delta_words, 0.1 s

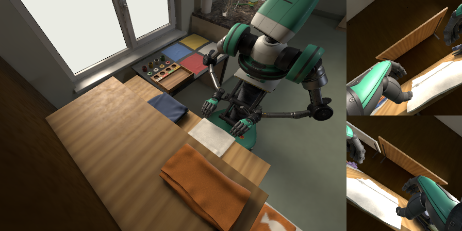R 187 884 620, -47 52 -72, -31 -86 -42, 50, tips 15 14 124, 21 79 126, 4 79 125, -12 79 122, -27 81 109. L 326 886 483, -69 51 -52, 40 86 32, 50, tips 15 -14 124, 21 -79 125, 4 -79 125, -13 -80 122, -27 -81 109. Base. Camera 949, -5 81 58, 100 6 0

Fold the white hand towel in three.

R right 13 down 7 away 13 tipnear 2 tipleft 2 open 1t500500500i500500500m500500500r500500500l500500500 L right 13 down 8 away 13 tipnear 2 tipleft 2 open 1t500500500i500500500m500500500r500501500l500500500 B500500500
